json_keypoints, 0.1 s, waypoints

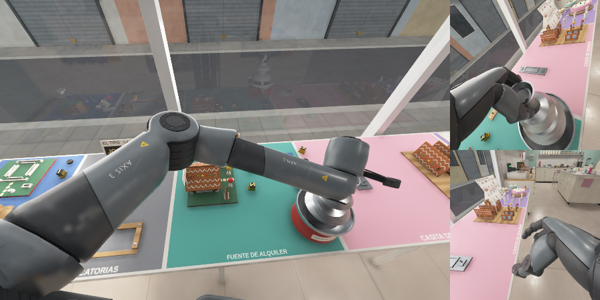R 346 -606 252, 59 1 -81, 1 -100 0, 42, tips 17 7 123, 27 86 125, 6 44 75, -13 40 67. L 474 -314 265, -9 -18 -98, -87 49 -1, 32, tips 17 -22 123, 26 -71 125, 6 -69 124, -14 -43 56. Base. Camera 131 8 729, 69 8 -72, 11 -99 0
{"right": {"points": [275.9, -607.0, 348.9, 345.8, -575.2, 251.7, 346.4, -636.9, 251.6], "thumb": [17.3, 6.7, 123.5], "index": [27.1, 85.9, 125.0], "middle": [5.6, 43.9, 74.8], "ring": [-13.1, 40.2, 66.6]}, "left": {"points": [484.7, -291.4, 382.8, 451.5, -300.9, 265.0, 496.6, -326.2, 265.7], "thumb": [16.8, -21.9, 123.0], "index": [25.7, -71.4, 124.6], "middle": [5.6, -69.0, 123.8], "ring": [-13.6, -43.1, 55.9]}, "base": [0.0, 0.0, 0.000]}

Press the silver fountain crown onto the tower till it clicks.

{"right": {"points": [275.5, -606.0, 349.6, 345.5, -573.9, 252.4, 346.1, -636.4, 252.3], "thumb": [17.5, 6.5, 123.5], "index": [27.0, 85.6, 124.9], "middle": [5.6, 43.9, 74.9], "ring": [-13.2, 40.2, 66.7]}, "left": {"points": [484.2, -291.0, 378.3, 457.5, -304.5, 260.6, 489.6, -322.4, 261.1], "thumb": [18.0, -31.8, 121.1], "index": [25.7, -66.2, 123.6], "middle": [5.6, -65.4, 123.2], "ring": [-13.6, -43.1, 55.8]}}
